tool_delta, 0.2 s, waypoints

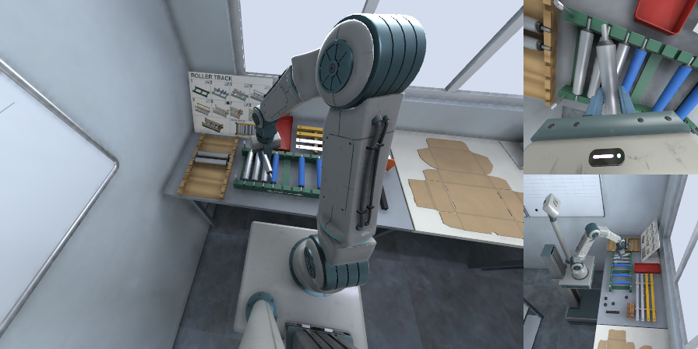R 13 597 453, 0 100 0, 97 0 25, 27. Base. Camera 731, 0 85 52, 100 0 0

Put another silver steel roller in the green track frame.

R482554505500500528473 B500500500
